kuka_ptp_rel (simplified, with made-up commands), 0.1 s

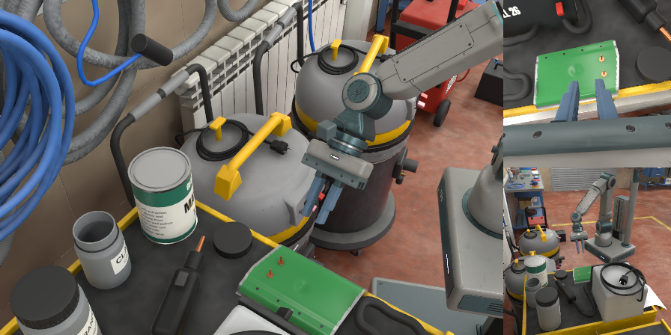R joints -73 8 -62 127 69 43 82, 464 232 1056, 28 62 -73, 88 -47 -7, 20. Torso joints 493. Camera 463 828 1760, 13 -69 -71, -98 -19 0

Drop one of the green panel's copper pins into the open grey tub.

PTP_REL {A1 -0.62, A2 2.46, A3 0.62, A4 -0.30, A5 1.26, A6 -2.92, A7 2.52}
